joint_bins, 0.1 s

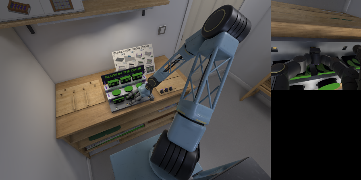R joints 54 48 37 129 -55 4 -69, 583 -100 924, 28 29 -92, -12 96 27, 17, tips 0 -21 174, 30 95 176, 0 19 176, -30 95 176. Torso joints 634. Base. Camera 11 174 1780, 59 -25 -77, -38 -92 0

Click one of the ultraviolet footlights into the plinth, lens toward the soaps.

126 128 126 128 128 127 128 3 128 128 128 128 128 128 128 128 128 128 128 128 128 128 128 128
